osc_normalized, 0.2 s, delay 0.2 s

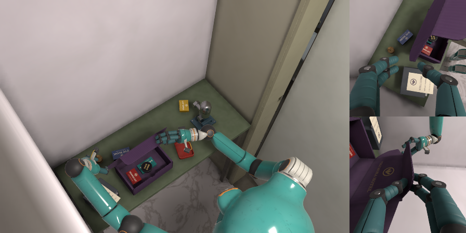R 563 -39 226, 56 83 7, -14 1 99, 0, tips 0 -8 144, 12 11 147, -12 3 146. L 662 220 223, 15 -47 -87, -97 -22 -5, 40, tips 0 29 146, 12 -27 147, -12 -27 147. Base. Camera 13 509 1660, 34 -41 -85, -73 -68 3

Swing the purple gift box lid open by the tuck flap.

[0.006, -0.003, -0.045, -0.043, -0.228, -0.011, 1.00, 0.000, 0.000, 0.000, 0.000, 0.000, 0.000, 0.000, 0.000, 0.000, 0.001, 0.000, -0.006, 0.000, 0.000, 0.000, 0.37, 0.000, 0.000, 0.000, 0.000, 0.000, 0.000, 0.000, 0.000, 0.000, 0.000, 0.000, 0.000]
